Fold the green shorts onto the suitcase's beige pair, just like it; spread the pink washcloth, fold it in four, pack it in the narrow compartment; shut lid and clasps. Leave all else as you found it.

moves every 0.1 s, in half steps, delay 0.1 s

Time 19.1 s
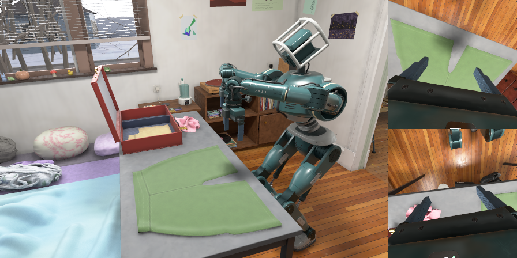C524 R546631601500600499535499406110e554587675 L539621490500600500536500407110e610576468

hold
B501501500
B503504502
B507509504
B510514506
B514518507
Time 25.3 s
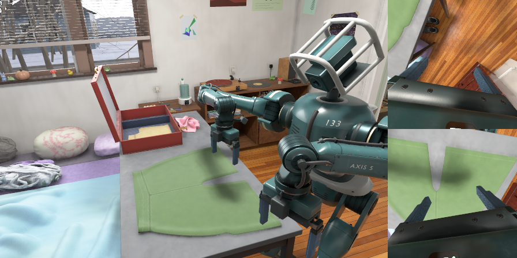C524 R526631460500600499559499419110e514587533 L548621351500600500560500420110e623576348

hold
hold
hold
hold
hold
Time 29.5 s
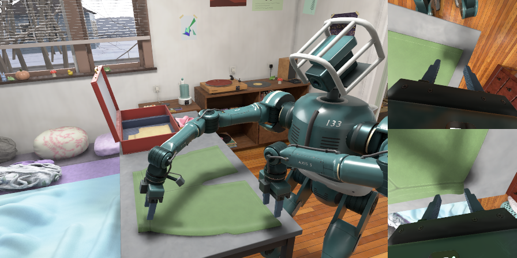C524 R454658416472596492528501404056e512600483 L561658413500600500529500404056e606585355

R486528492 L503528514
R496510498
L500500500
hold
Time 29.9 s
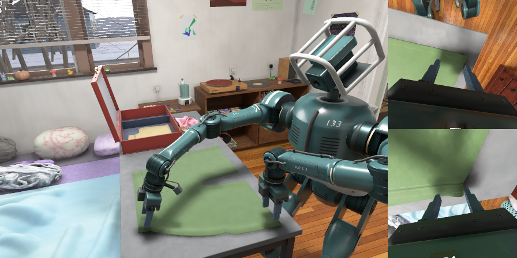C524 R451663415470595492528500404056e514604478 L561663416500600500527500404056e603588357

hold
hold
R499512494 L500514500
R500526488 L498528501
R502530487 L498532501
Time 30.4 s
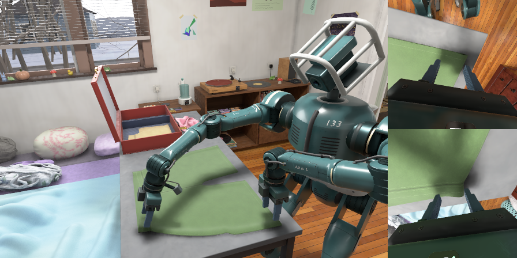C524 R451663414470595492528500404056e514604477 L561664415500600500528500404056e603589357

R500522491 L501526502
R500516496 L501518502
R499514498 L500514500
R500510500 L500510500
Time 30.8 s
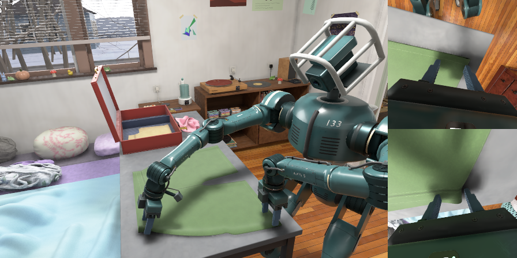C524 R451669412470595492528500404056e516607474 L561669416500600500527500404056e602592357

R500510500 L500508500
R500512500 L500506500
L500504500
R500512500499500498500
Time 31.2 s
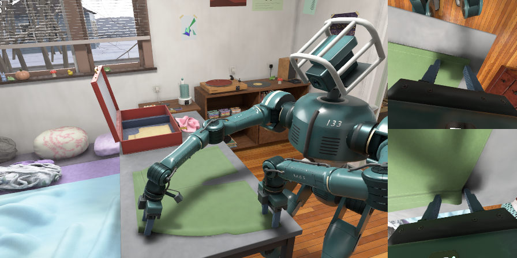C524 R451669412470595492528501404056e516608473 L561671416500600500527500404056e602593357

hold
hold
R499510503499500498493 L498504504500500500490
R499508507499500498486 L497504506500500500490
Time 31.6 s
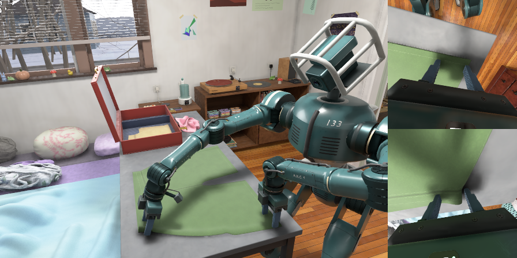C524 R451669412470595492527501404056e516608473 L561671416500600500528500404056e602593357

R499508507 L497504506500500500490
R499508505497500499490 L497504506500500500490
R498508508 L498504508500500500490
R499508507499500498493 L498504508499500498490
